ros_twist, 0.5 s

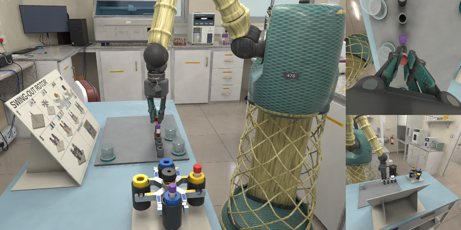R 586 -438 105, 0 0 -100, 26 -97 0, 15. Camera 1387 5 475, -84 -40 -37, -43 90 1

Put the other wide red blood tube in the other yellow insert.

twist: {linear: {x: 0.045, y: 0.020, z: 0.186}, angular: {x: 0.00, y: 0.00, z: 0.00}}
gripper: {position: 0.000}
